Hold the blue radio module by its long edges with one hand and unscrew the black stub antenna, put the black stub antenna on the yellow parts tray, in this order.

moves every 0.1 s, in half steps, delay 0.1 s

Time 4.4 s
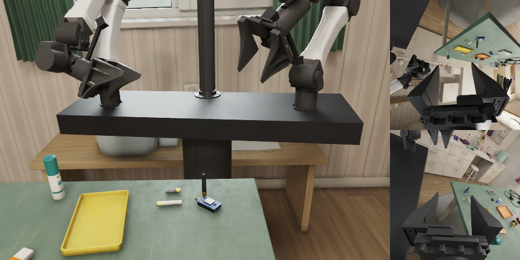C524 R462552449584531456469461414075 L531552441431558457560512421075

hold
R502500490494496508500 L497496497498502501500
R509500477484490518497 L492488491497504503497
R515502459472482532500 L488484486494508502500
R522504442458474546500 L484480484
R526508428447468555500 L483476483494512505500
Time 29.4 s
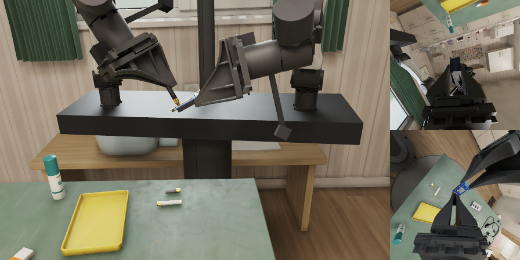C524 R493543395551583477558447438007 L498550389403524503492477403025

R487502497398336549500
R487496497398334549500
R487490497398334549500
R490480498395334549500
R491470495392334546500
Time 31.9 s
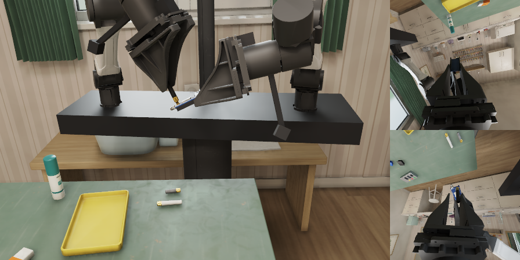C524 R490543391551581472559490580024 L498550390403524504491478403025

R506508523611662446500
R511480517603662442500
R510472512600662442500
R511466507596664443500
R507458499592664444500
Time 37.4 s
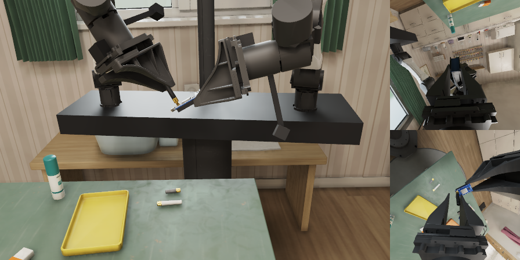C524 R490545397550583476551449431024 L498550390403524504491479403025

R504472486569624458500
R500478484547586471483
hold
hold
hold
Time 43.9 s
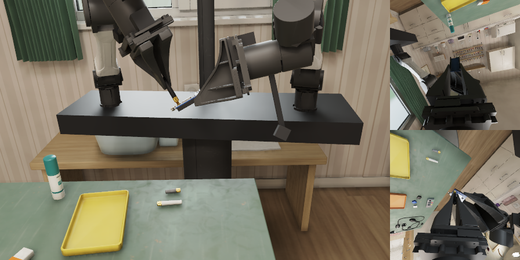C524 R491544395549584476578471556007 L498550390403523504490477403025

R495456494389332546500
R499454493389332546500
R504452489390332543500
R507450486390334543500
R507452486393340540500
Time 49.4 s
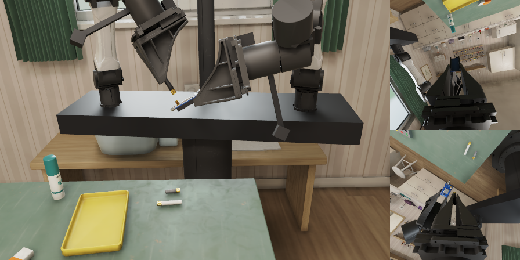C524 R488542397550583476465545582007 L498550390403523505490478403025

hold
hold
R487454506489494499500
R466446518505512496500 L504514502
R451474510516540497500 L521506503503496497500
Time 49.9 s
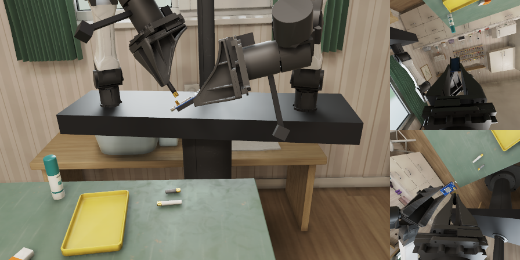C524 R489541394551583475442554561007 L498550390403523505490478403025

R441510492524568498500 L542496504500496500500
R441546479527590498500 L572496502500490500500
R442572471529606497500 L598492496498486501500
R444588461525614492500 L610486494497484503500
R444598455522622489500 L608484495497486503500
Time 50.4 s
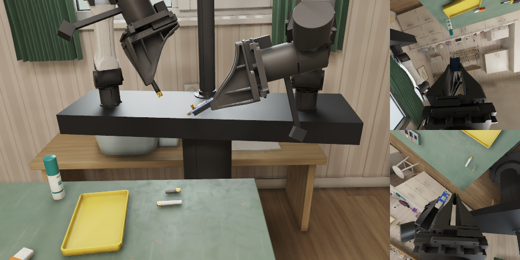C524 R481542393542585468470546583007 L508551388403524498497479402025

R446600451516624484500 L597490500500488503500
R448592450509626482500 L583494506501492502500
R450586450502628477500 L567496509501494502500
R453580450497628474500 L553494510500498503500
R457580452491626471500 L533490514
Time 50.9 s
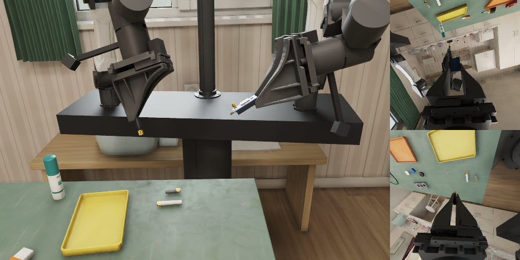C524 R472559387521586454538536585007 L527551384404524487508478403025

R457582455489626468500
R460582455485624466500 L506488516497504503500
R460582455480622464500
R460578455475620461500
R460576455472618461500
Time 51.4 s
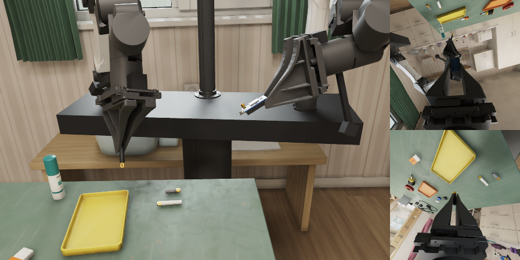C524 R465572382500582442587528540007 L529551385404524486508478403025

R463572458468610462500
R465566459465604461500
R469562463465592464500
R472554466467580467500
R477546467471568472500
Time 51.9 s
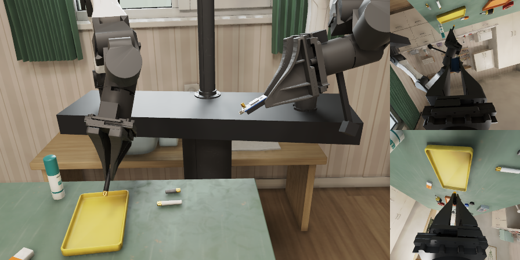C524 R460583377482574435598511485007 L529551385404524486508478403025

R481538471474556478500
R484528477482540484500
hold
hold
hold
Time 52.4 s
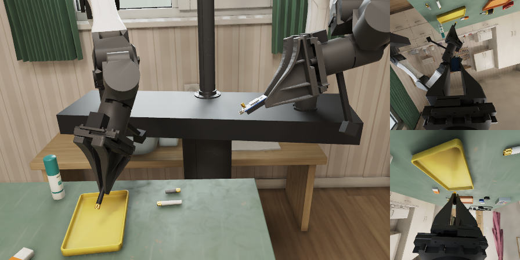C524 R459585374475569432593498464007 L529551385404524486508478403025

R490538498498508501500
R490556501
R491574502
R491582505
R490574503
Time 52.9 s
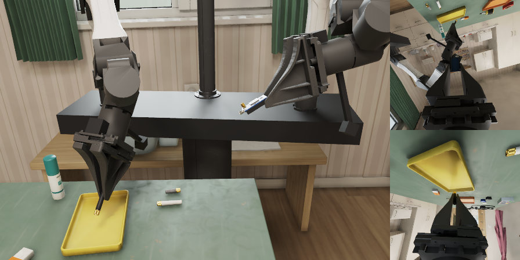C524 R459590373474569432593497463007 L529551385404524486508478403025

R492556499
R493536495
hold
hold
R491524505501504502510
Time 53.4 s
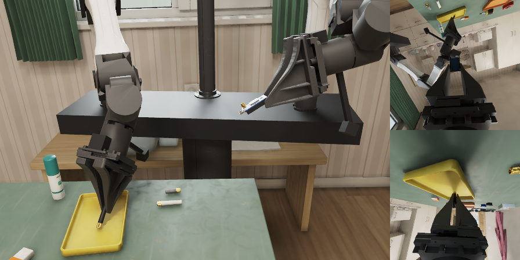C524 R459595373474568432593497463007 L529551385404524486508478403025

R491524505501504502500
hold
hold
hold
hold
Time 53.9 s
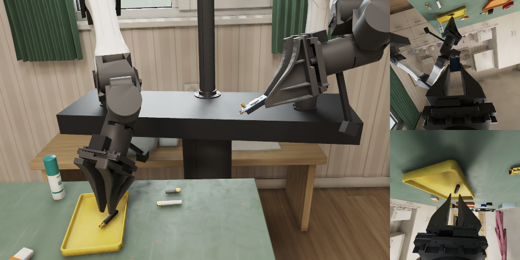C524 R459596373474568431593497463017 L529551385404524486508478403025

R491514505501504502504
R493472498498504501500
R499426493496500498503
R513392494502484499500
R532366491505462496504
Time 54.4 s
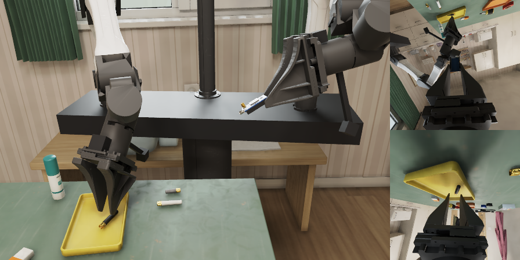C524 R458595374474569433593498463024 L529551385404524486508478403025

R553364489507438496500
R567390499513418497504
R571444513521404500500
R571494529528396502504
R572508533525392502500
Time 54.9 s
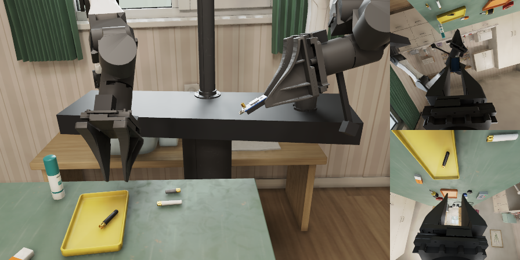C524 R468576370499571429600497496036 L529551385404524486508478403025

R575502531518390500504
R577494527507388496500
R579488525500388494504
R579482525492388491500
R579476523486390486503
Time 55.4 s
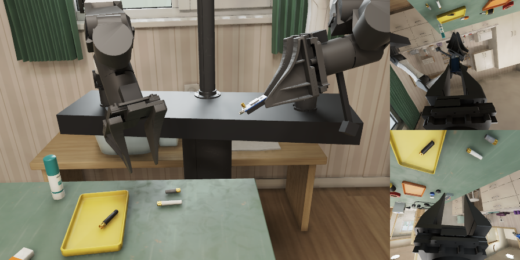C524 R480572374537574444585496552044 L529551385404524486508478403025

R579472523479392481500
R577470524474394478504
R577466527468398474500
R577464527464400470500
R576460528459404467500
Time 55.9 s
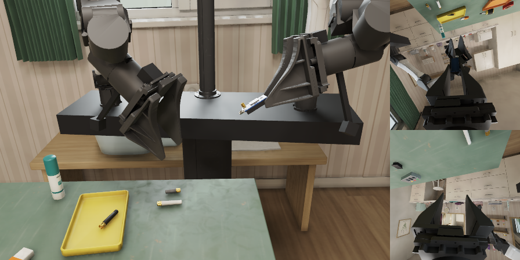C524 R493565377571562465543501590051 L529551385404524486508478403025

R574456526456410463500
R580450527455420462500
R587442526459430464500
R590432524467450470500
R588428521478468480500
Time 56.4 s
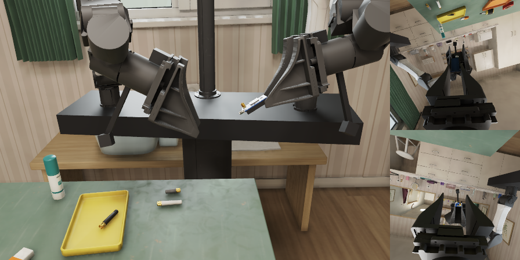C524 R505556380590541490502521598051 L529551385404524486508478403025

R580440524
R567456517494490492500
R543472508
R523486499
R512492495
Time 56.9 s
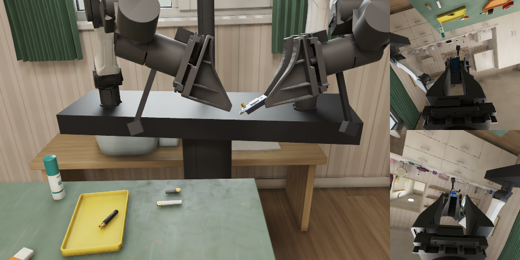C524 R517548384593535497492528596051 L529551385404524486508478403025

hold
hold
R520500493501502502497
R536504496501504504495
R550510494
R559520495501504504500
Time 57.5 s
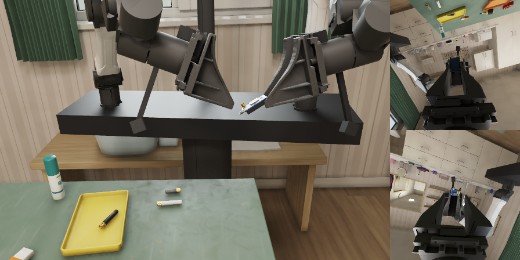C524 R519547384594535497493528596046 L529551385404524486508478403025

R553530492
R540532485
hold
R513514481498506501497
hold
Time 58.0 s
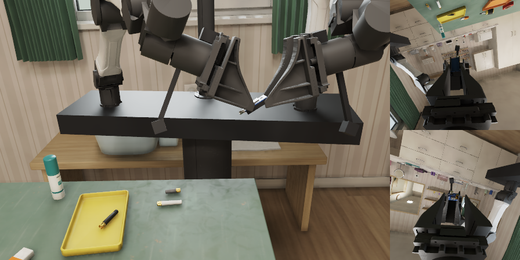C524 R527550386593537498492526596046 L529551385404524486508478403025

hold
hold
hold
hold
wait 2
R505506488498502501479
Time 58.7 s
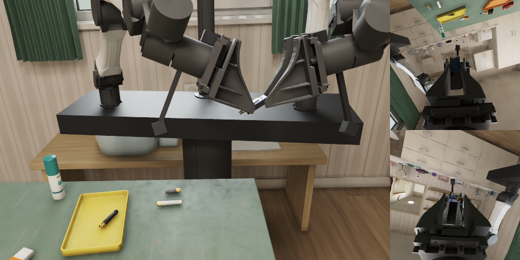C524 R527549385593537497493527596043 L529551385404524486508478403025

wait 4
R504506489497502500497
hold
hold
L497488513500502503520
hold
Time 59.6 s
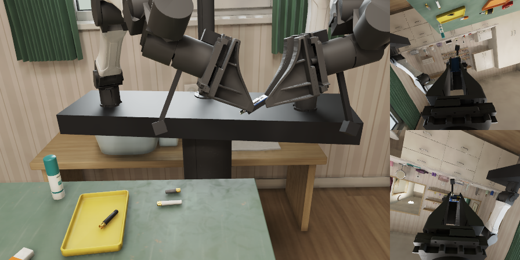C524 R527549385593537497493526596024 L529551385404524486508477403025

hold
hold
R501508492 L503490510
R481508493497500500500 L519486507
R458512493497502500500 L538484505498502501500
R445534491504516507500 L562482505
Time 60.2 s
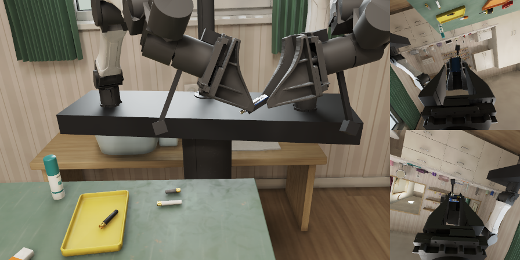C524 R527549384593537496493527596024 L530551385404524486508478403045

R437552490513534515500 L575480505498504501500
R450550487515550521500 L570484512501506502500
R466544484519564526500 L555496519
R470564483524574535500 L533506527
R473588486531580540500 L515504527
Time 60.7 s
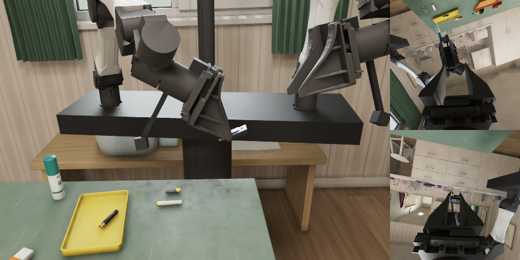C524 R518565385585550485509513599024 L543547383405526484509475404045

R474588485532582541500
R472582479529584538500
R465592480529582538500
R457604483530578535500
R446606495522562526500
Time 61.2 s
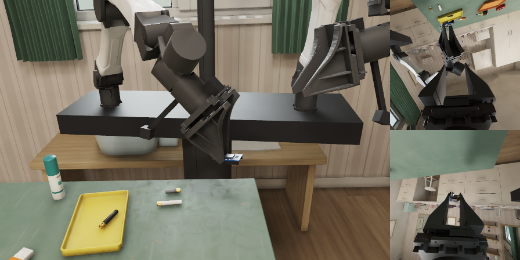C524 R516575383565567465543505590024 L544548387404526487507478403045

R440602506513546518500
R443614516509528514500
R456624519508516509500
R475598505
R491570489
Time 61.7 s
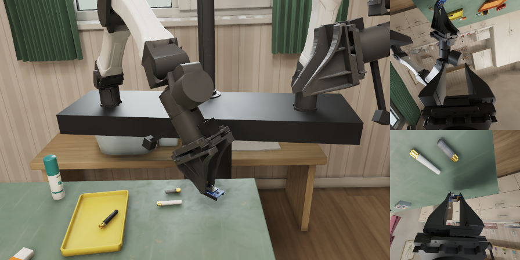C524 R507597387545580461564502577024 L544548387404526488507478403045

R496550485496506498500
hold
hold
hold
R488534502504504505520
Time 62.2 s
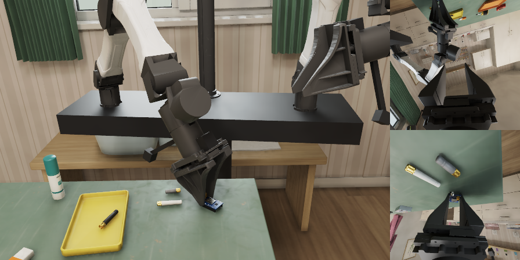C524 R507600385546578458564503576024 L544548387404526488507478403045

hold
hold
hold
R483526496501504504504
R489482491497504503500
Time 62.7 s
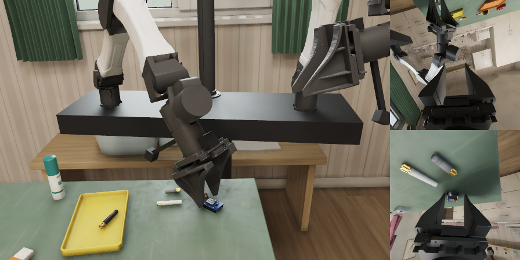C524 R508600386547578459564502577044 L544548387404526488507478403045

R493432485493504501505
R488394489
R482362494492502499504
R477340498
R471336503489498496504
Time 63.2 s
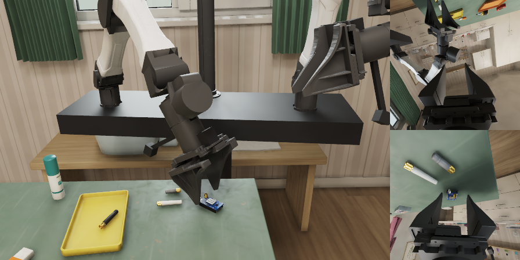C524 R507593387546579459564502576057 L544548387404526488507478403045

R466358510
R464386517497496500504
R467416523
R472434523
R481450518
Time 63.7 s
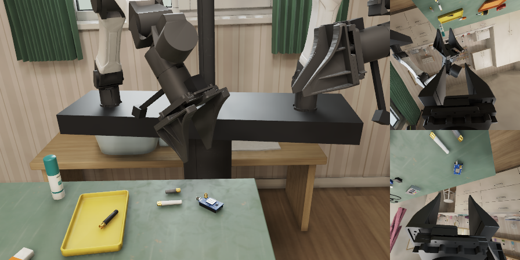C524 R502572387548576455565504576065 L544548387404526488507478403045

R489456512
hold
hold
R499464498495498497500
R500462497
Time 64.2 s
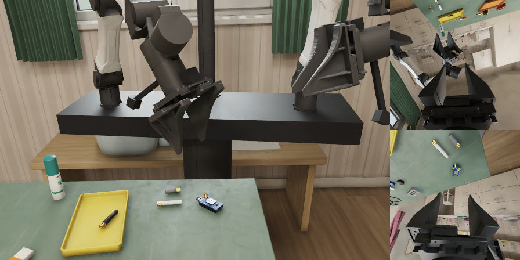C524 R501571389546578458564503577065 L544548387404526488507478403045

hold
hold
hold
hold
hold
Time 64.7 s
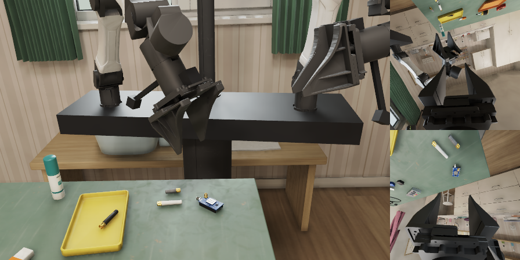C524 R500571390546578458564503577065 L544548387404526488507478403045

hold
hold
